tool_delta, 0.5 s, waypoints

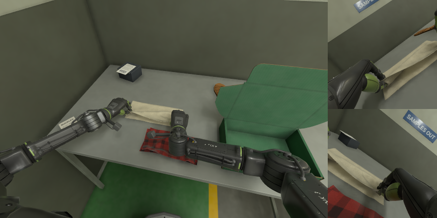R 53 562 448, 1 85 53, 14 -52 84, 0, tips 13 45 123, 22 49 125, 3 48 126, -12 47 121, -27 49 109. L -178 558 512, 28 85 45, -34 53 -78, 0, tips 12 -39 125, 21 -46 124, 8 -50 125, -10 -43 56, -22 -42 51. Base. Head 12 47. Camera 595, 0 73 68, 100 0 0

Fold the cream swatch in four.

R501487507496501500501t505526487i497483492m502491495l499500500 L500514507504500500500t505474489i499510496m497510495r500500500l500500500 B500500500
